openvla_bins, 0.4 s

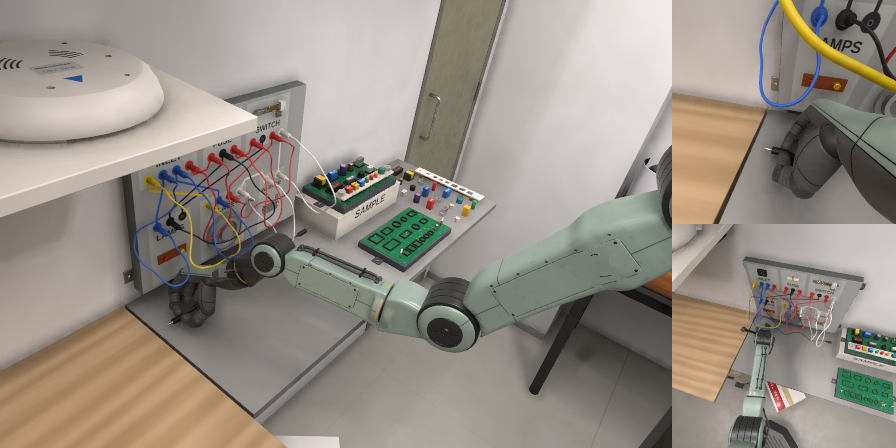R -319 196 1061, -46 87 18, -69 -48 54, 0, tips 23 42 128, 25 67 130, 8 53 77, -14 50 70. Base. Camera 790, 13 -82 -55

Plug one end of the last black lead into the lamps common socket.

164 135 99 128 128 128 0 128 126 130 128 130 130 128 128 127 128 129 127 128 128 128
